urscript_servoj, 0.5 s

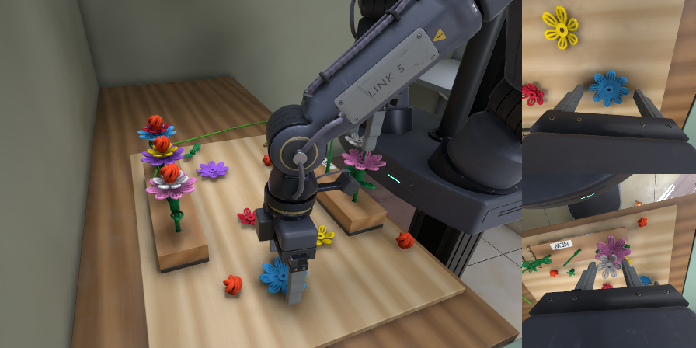R joints -72 40 -28 101 4 59 51, 318 89 189, 0 0 -100, 11 99 0, 47. L joints -3 46 -3 93 -26 45 10, 509 198 40, 0 0 -100, 17 99 0, 94. Torso joints 509. Base. Camera 681 511 432, -32 -79 -53, -93 37 2
servoj([-1.2574, 0.6903, -0.4860, 1.7546, 0.0777, 1.0250, 0.8899]) # right
rq_move(145) # right
servoj([-0.0460, 0.7958, -0.0494, 1.6257, -0.4541, 0.7777, 0.1794]) # left
rq_move(38) # left
set_torso([0.509])
set_base([0.000, 0.000, 0.0000])

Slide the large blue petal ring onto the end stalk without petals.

servoj([-1.2673, 0.7231, -0.4687, 1.7629, 0.0921, 0.9879, 0.9092]) # right
rq_move(147) # right
servoj([-0.0410, 0.8255, -0.0532, 1.6251, -0.4663, 0.7502, 0.1722]) # left
rq_move(77) # left
set_base([0.000, 0.000, -0.0001])
